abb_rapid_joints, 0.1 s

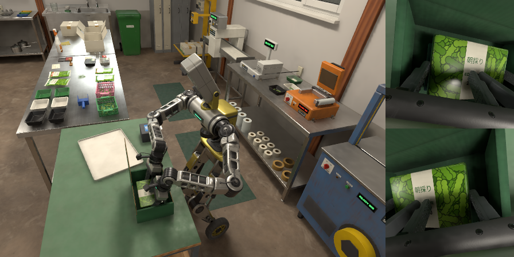R joints 81 -13 -81 65 -122 81 85, 495 177 909, 38 18 -91, -9 -97 -23, 72. L joints 57 59 -49 97 -99 79 17, 515 281 911, 31 -31 -90, -26 -94 23, 73. Torso joints 359. Base. Camera 751 1014 1880, -42 -70 -58, -87 48 5
T_ROB_R: MoveAbsJ [81.0,-13.0,-81.1,65.4,-122.1,80.5,85.3], vmax, fine, tool0;
T_ROB_R: g_MoveTo 72.4;
T_ROB_L: MoveAbsJ [57.4,58.8,-48.7,96.7,-98.5,78.9,17.2], vmax, fine, tool0;
T_ROB_L: g_MoveTo 72.6;
Set_torso [359.3];
Set_base [0.0,0.0,0.0];

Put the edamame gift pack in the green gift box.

T_ROB_R: MoveAbsJ [80.8,-12.6,-81.0,65.9,-122.0,80.2,85.2], vmax, fine, tool0;
T_ROB_R: g_MoveTo 71.8;
T_ROB_L: MoveAbsJ [57.4,58.8,-48.5,96.5,-97.9,78.8,16.6], vmax, fine, tool0;
T_ROB_L: g_MoveTo 72.0;
